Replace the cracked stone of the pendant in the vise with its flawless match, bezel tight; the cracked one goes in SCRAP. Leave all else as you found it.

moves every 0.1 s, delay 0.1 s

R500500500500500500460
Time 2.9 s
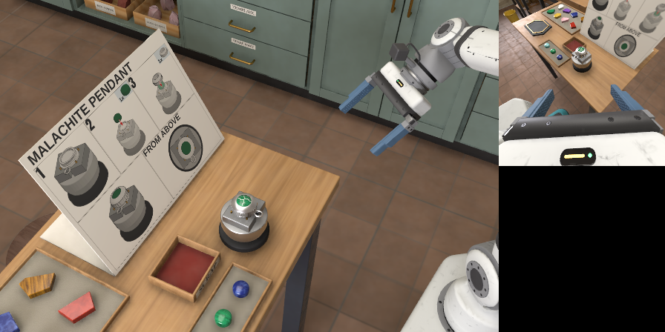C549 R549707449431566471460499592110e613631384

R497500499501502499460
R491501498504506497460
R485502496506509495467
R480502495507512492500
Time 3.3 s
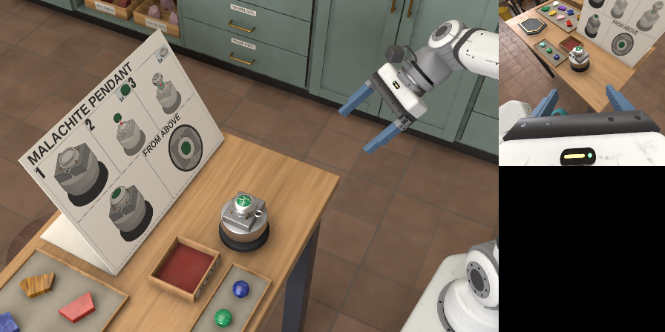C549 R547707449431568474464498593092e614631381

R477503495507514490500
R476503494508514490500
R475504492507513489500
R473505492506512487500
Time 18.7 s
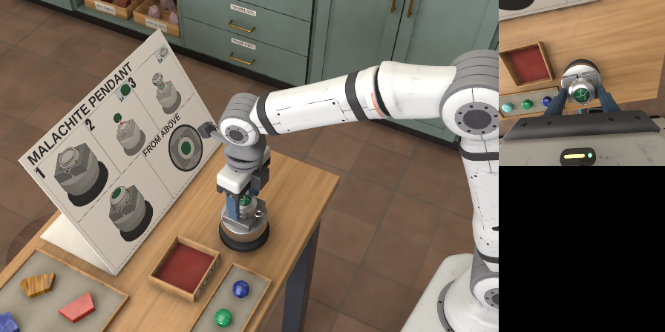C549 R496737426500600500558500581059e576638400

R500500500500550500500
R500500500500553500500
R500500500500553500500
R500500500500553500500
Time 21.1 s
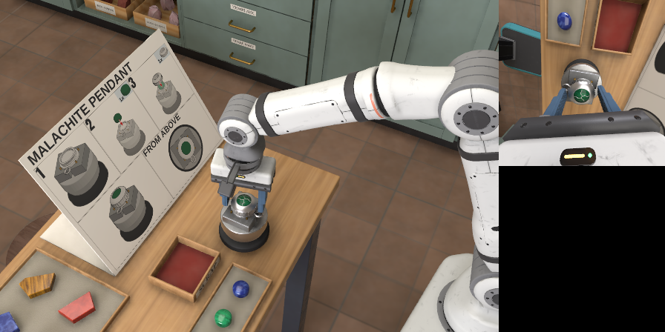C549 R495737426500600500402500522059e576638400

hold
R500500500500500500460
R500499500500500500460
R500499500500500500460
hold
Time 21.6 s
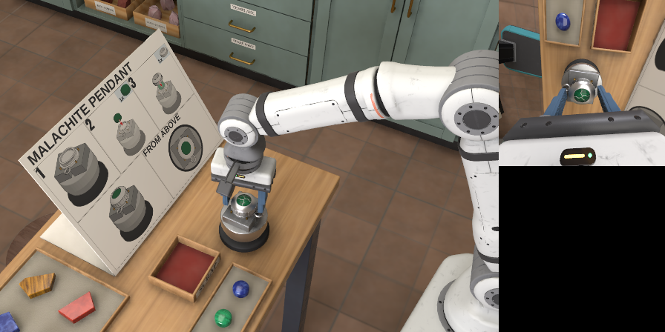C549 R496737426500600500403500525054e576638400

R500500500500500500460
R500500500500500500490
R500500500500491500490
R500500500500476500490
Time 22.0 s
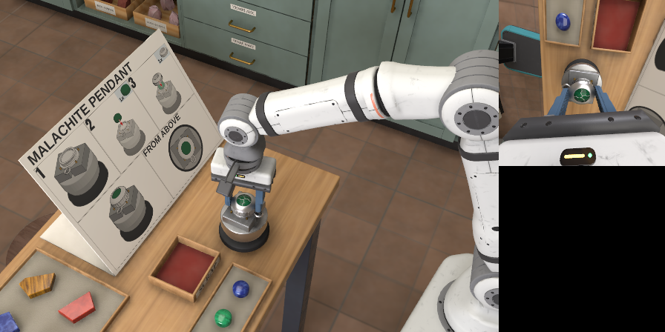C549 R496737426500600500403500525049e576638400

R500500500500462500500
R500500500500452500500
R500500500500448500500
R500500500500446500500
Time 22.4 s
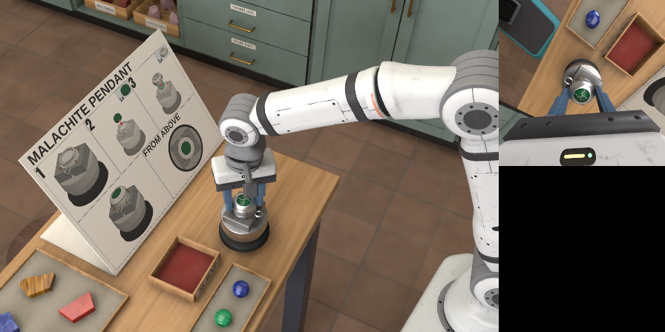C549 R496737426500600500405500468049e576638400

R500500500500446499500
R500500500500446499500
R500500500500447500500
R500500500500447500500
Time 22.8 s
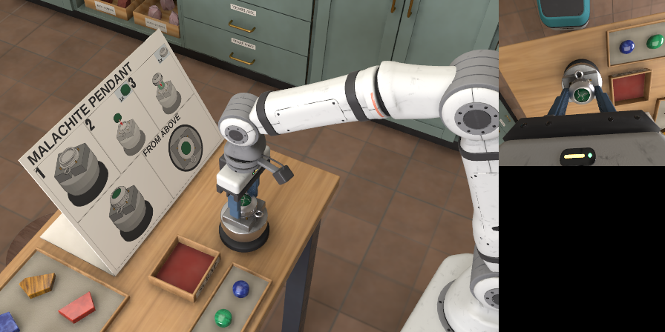C549 R496737426500600500455500411049e576638400

R500500500501446500500
R500500500501446500500
R500500500501446499500
R500500500501446499500
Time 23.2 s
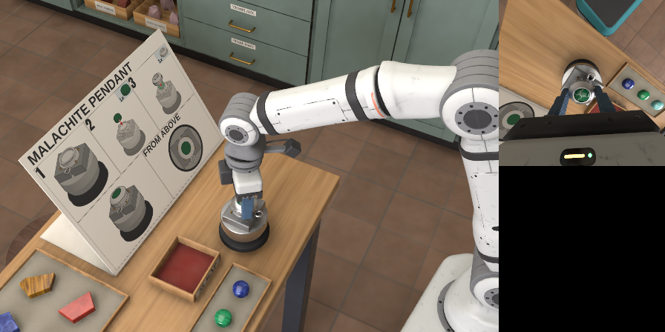C549 R496737426500600500529500404049e576638400

R500500500501446500500
R500500500500446500500
R500500500500446500500
R500500500500447500500
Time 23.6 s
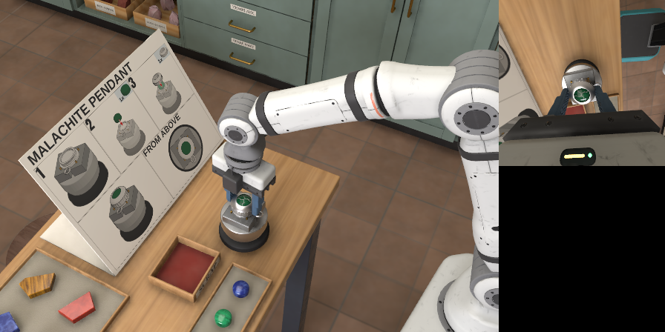C549 R496737426500600500588500452049e576638400

R500500500500447500500
R500500500500446500500
R500500500500446500500
R500500500500446500500
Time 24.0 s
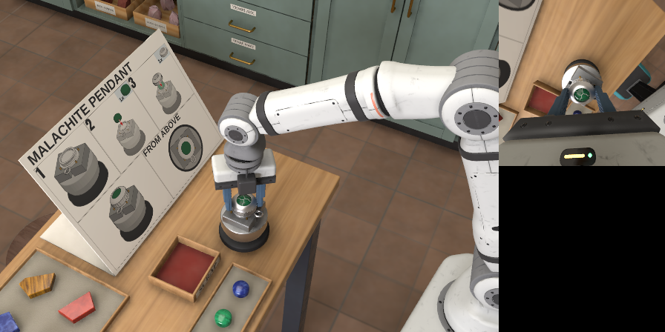C549 R496737426500600500596500527049e576638400

R500500500500449500500
R500500500500454500500
R500500500500467500500
R500500500500484500500
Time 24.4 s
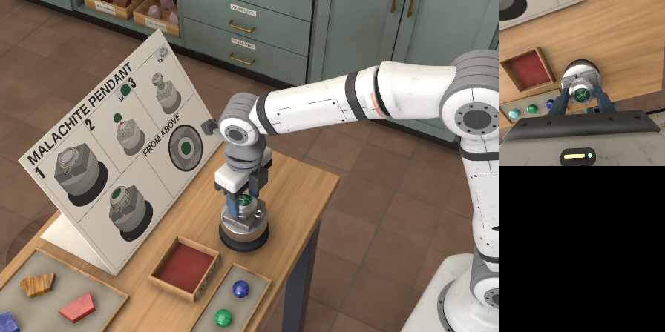C549 R496737426500600500557500582049e576638400

hold
hold
R500500500500500500510
hold
hold
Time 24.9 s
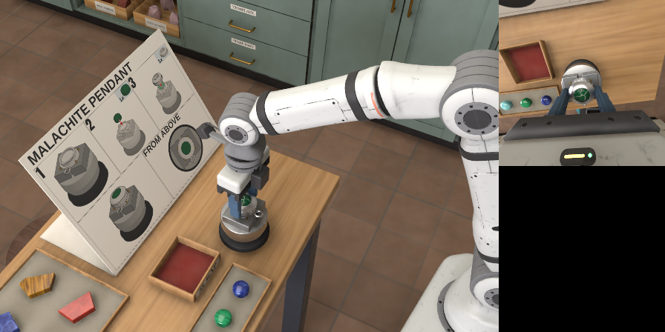C549 R496737426500600500551500586049e576638400

hold
R500500500500503500500
R500500500500516500500
R500499500500531500500
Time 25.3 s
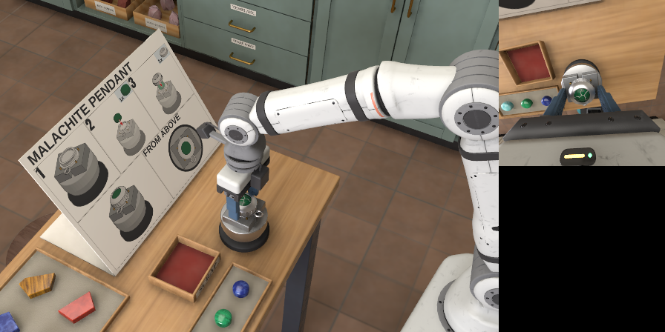C549 R496737426500600500554500584059e576638400

R500499500500544500500
R500500500500550500500
R500500500500553500500
R501500500500554500500
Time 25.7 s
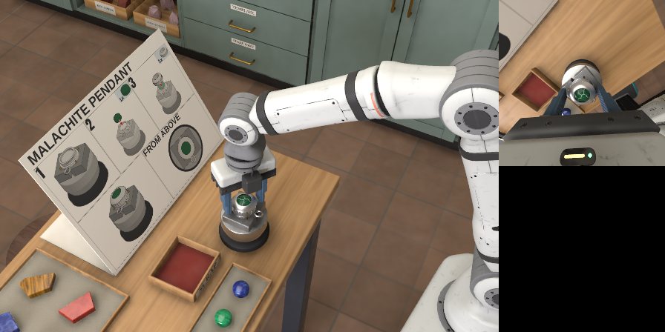C549 R495737426500600500593500536059e576638400

R501500500500554500500
R500500500500553500500
R500500500500553500500
R500499500500554500500
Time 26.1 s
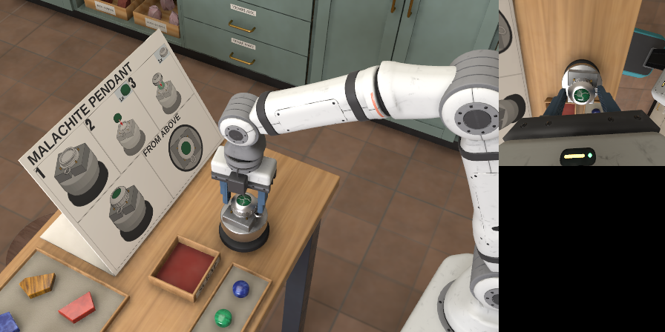C549 R496737426500600500592500461059e576638400

R500499500500554500500
R500500500500554500500
R500500500500554500500
R500500500500554500500
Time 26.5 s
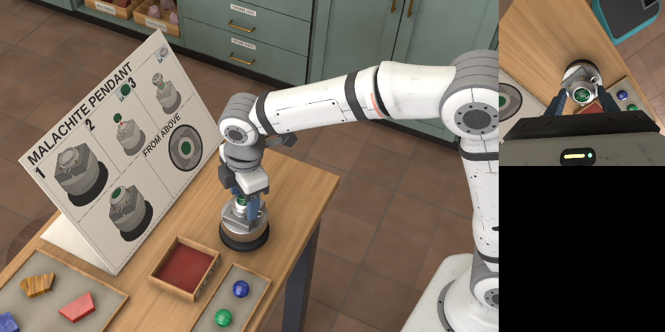C549 R496737426500600500538500408059e576638400

R500500500500553501500
R500500500500553501500
R501499500500554500500
R500500500500554500500
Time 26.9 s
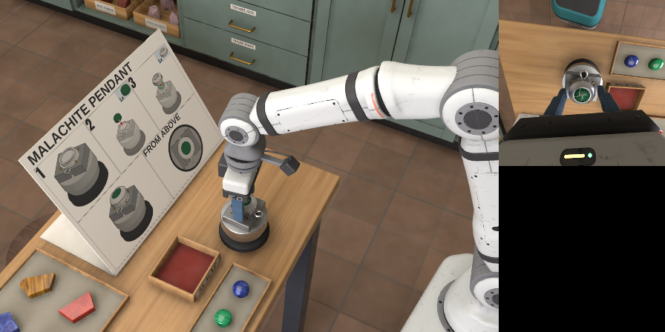C549 R496737426500600500463500407059e576638400

R500500500500553500500
R500500500500553501500
R500500500500554501500
R500500500499553500500
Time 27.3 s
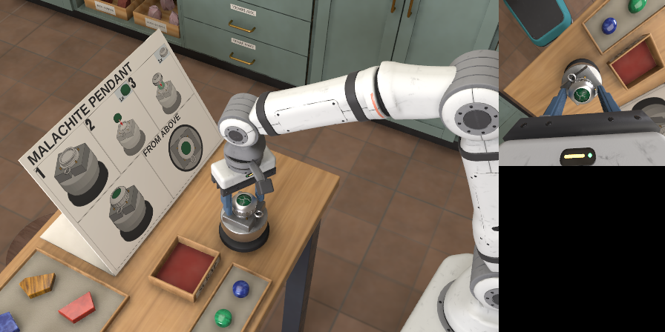C549 R496737426500600501409500459059e576638400

R500500500499548500500
R500500500500541500500
R501499500500525500500
hold
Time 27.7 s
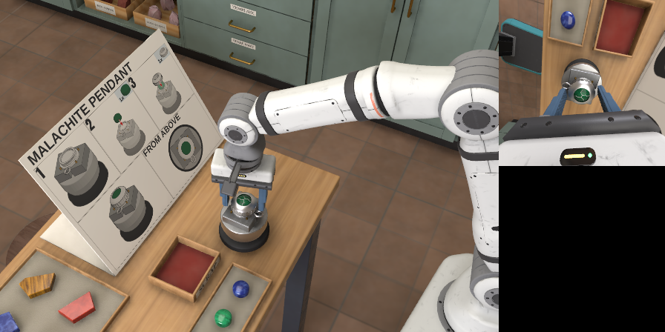C549 R496737426500600500402500522059e576638400

R500500500
hold
hold
hold
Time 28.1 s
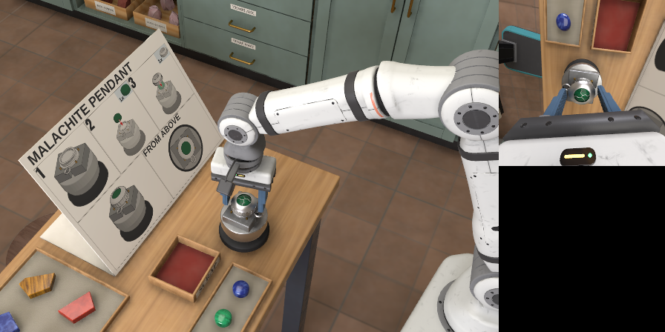C549 R496737426500600500403500524059e576638400

R500499500500500500460
R500500500500500500460
R500500500500500500460
R500500500500500500490
R500500500500491500490
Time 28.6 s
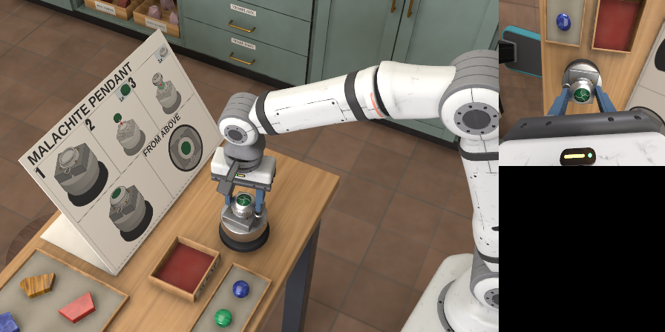C549 R496737426500600500403500524050e576638400

R500500500500476501490
R500500500500460500500
R500500500500451500500
R500500500500446500500
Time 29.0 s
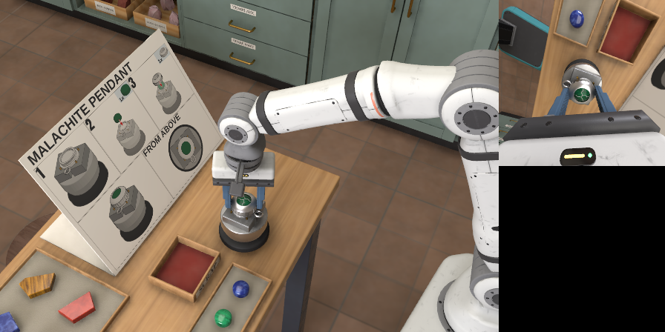C549 R496737426500600500400500493049e576638400

R500500500500445500500
R500500500500444500500
R500500500500444500500
R500500500500444500500
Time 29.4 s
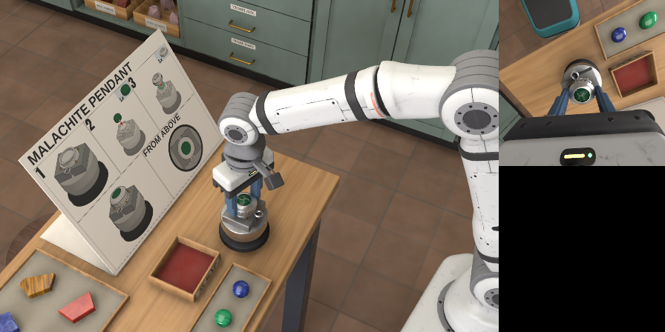C549 R496737426500600500426500432049e576638400

R500500500501444500500
R500500500500444500500
R500500500500445500500
R500500500501445500500
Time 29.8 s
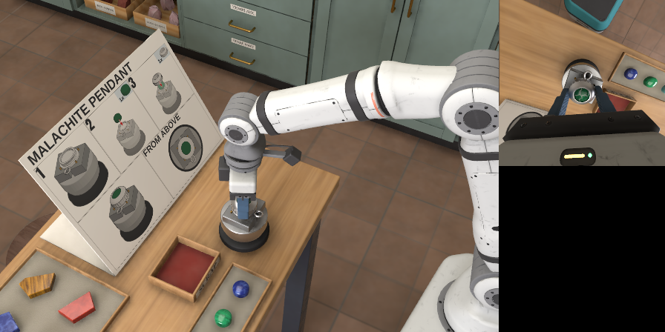C549 R496737426500600500508500400049e576638400

R500500500501444500500
R500500500501444500500
R500500500501444500500
R500500500500444500500
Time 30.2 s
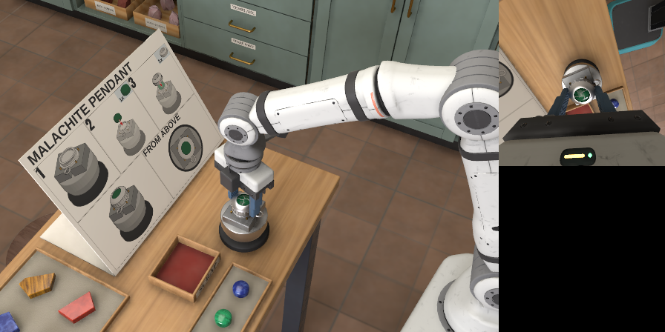C549 R496737426500600500577500436049e576638400

R500500500500444500500
R500500500500445500500
R500500500500445500500
R500500500500444500500
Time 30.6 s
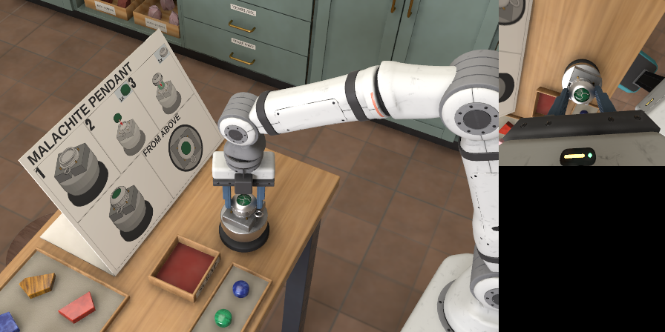C549 R496737426500600500599500510049e576638400

R500500500501444500500
R500499500501452500500
R500497500500466500500
R500497500500480500500
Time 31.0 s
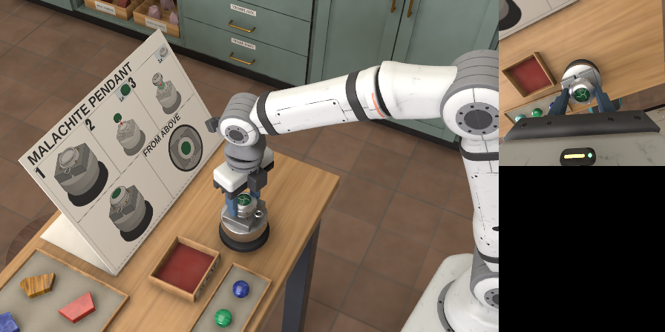C549 R496737426500600500565500576049e576638400

hold
R500499500
R500499500
hold
hold
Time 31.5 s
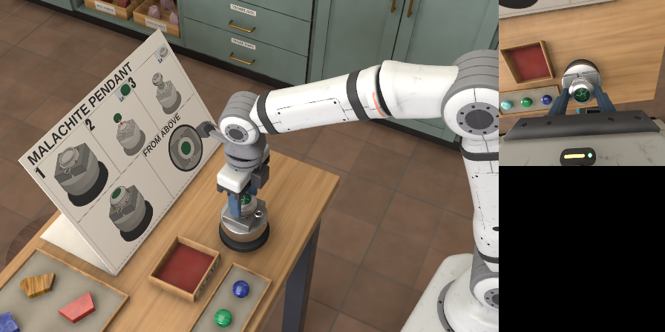C549 R496736426500600500551500586049e577638400

R500490500
R501480501
R503474504500501500500
R507477510500503499500
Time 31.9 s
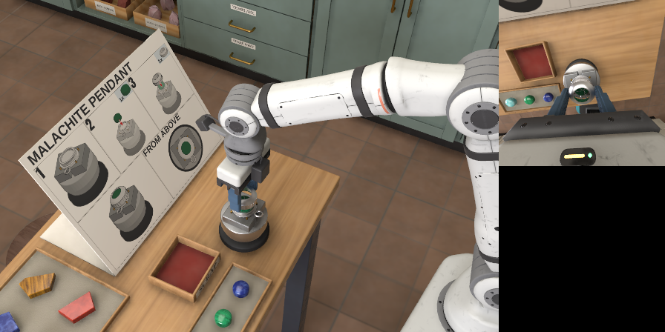C549 R496732426499600500551500586049e578637399

R512489521500506499500
R519503531500508500500
R524515540500511500500
R525521543500512500500
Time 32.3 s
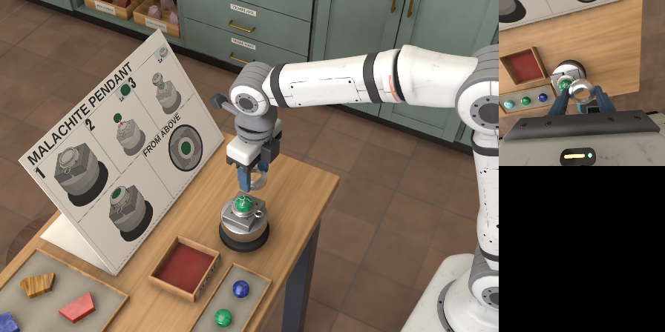C549 R502728436500600500559500581049e582636401

R524528541500511500500
R521534536500510500500
R517542528501508500500
R512547520501505500500
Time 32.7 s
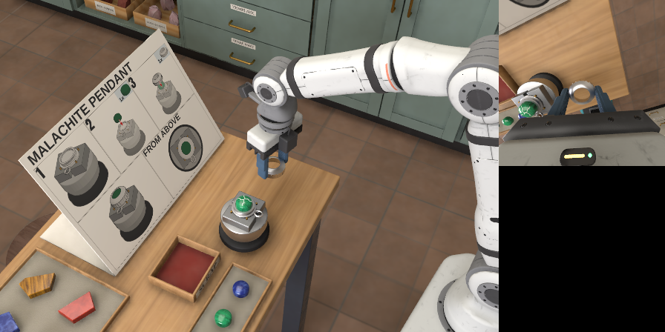C549 R511740453500600499571501571049e581638407

R507542511501503500500
R503532505
R501522501
R500515499
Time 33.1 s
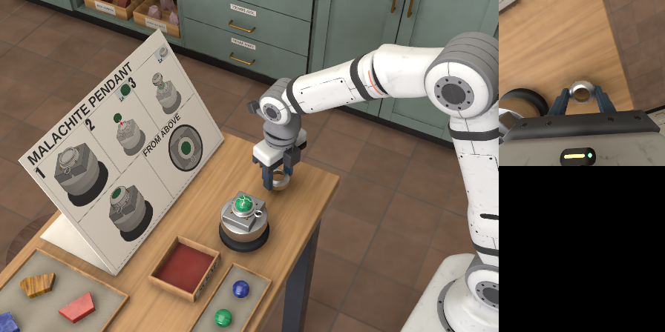C549 R513755457500600500573500568049e576641414

R499507499500500500500
R500502499
R500500500
hold
R500500500500500500510
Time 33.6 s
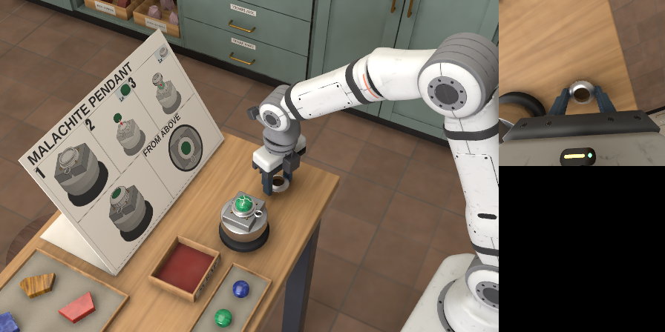C549 R513759457500600500573500568049e574642415

R500500500500500500508
hold
hold
R500497500
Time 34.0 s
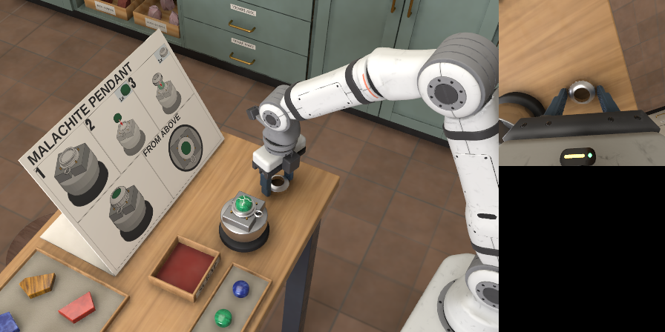C549 R513759457500600500573500568057e574642415

R500486500
R500473499
R498460496501499501500
R495452491502497503500
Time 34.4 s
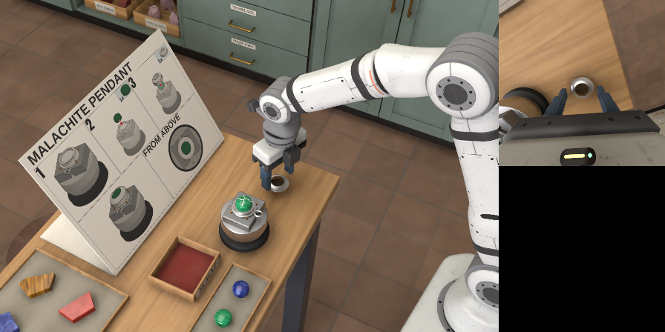C549 R513752456500600500573500568057e576641413

R489452482504494505500
R484457474506491508500
R480466468507489510500
R478474465508489511500
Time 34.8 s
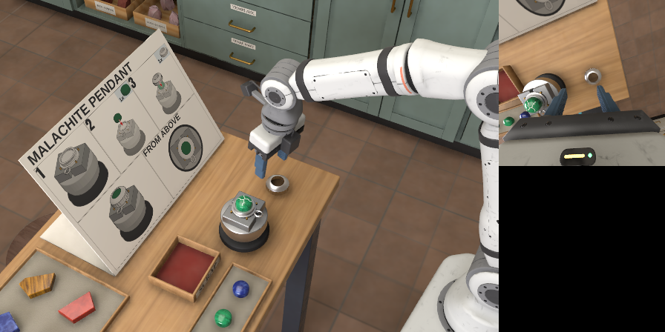C549 R509735450492600505568501574057e586636404

R477480463508488511500
R477484463508488511500
R480488468507489510500
R483493474506492508500
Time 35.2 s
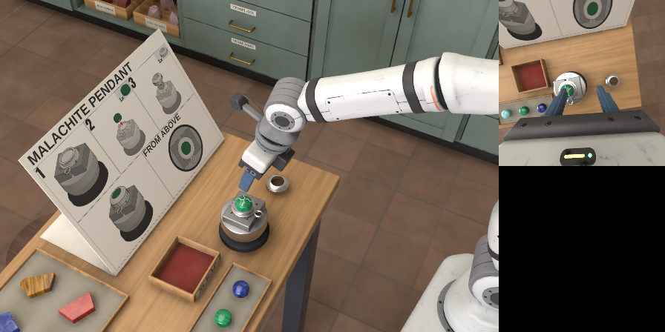C549 R499725433473595515552501585057e594633395

R489504483504495505500
R494511490502497503500
R498510496
hold
